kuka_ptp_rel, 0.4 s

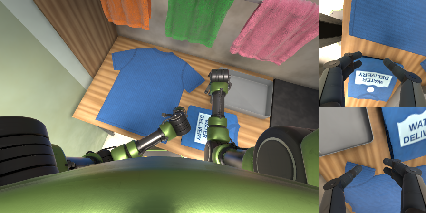R joints 7 1 96 -15 -59 -155, 532 -303 164, 0 0 -100, -88 48 0, 48, tips 0 -33 145, 12 32 146, -12 32 146. L joints -61 -5 101 -33 -72 -124, 321 -92 153, 0 0 -100, 99 -15 0, 49, tips 0 33 145, 12 -33 147, -12 -33 147. Torso joints 816. Base. Head 0 69. Camera 90 3 995, 36 0 -93, 0 -100 0

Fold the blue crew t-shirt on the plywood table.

R: PTP_REL {A1 0.46, A2 0.07, A3 -0.21, A4 0.44, A5 0.23, A6 -0.44}
R: GRIP(48.5)
L: PTP_REL {A1 -0.24, A2 0.42, A3 -0.46, A4 -0.15, A5 -0.21, A6 0.15}
L: GRIP(48.2)
SET_base({forward 2.4, left 55.8, turn_left 0.90})
